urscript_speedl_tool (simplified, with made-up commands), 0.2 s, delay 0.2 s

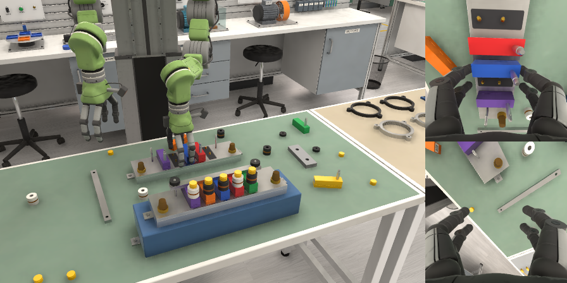R -319 515 925, -1 100 1, -18 1 -98, 93, tips 18 -55 146, 18 55 146, -18 54 146, -18 -54 147. L -98 628 965, 0 100 0, 37 0 -93, 75, tips 18 45 146, 18 -46 147, -18 -55 147, -18 54 147. Base. Camera 680, 0 52 85, 100 0 0

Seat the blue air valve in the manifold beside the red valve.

right: speedl(in_tool([0.000, 0.000, 0.000, 0.00, 0.00, 0.00]), a=5)
right: rq_move(67)
right: set_thumb([0.000, 0.000, 0.000])
right: set_index([0.000, 0.000, 0.000])
right: set_middle([0.000, 0.000, 0.000])
right: set_ring([0.000, 0.000, 0.000])
left: speedl(in_tool([0.000, 0.000, 0.000, 0.00, 0.00, 0.00]), a=5)
left: rq_move(66)
left: set_thumb([0.000, 0.120, -0.005])
left: set_index([0.000, -0.120, 0.000])
left: set_middle([0.000, 0.000, 0.000])
left: set_ring([0.000, 0.000, 0.000])
set_base([0.000, 0.000, 0.00])
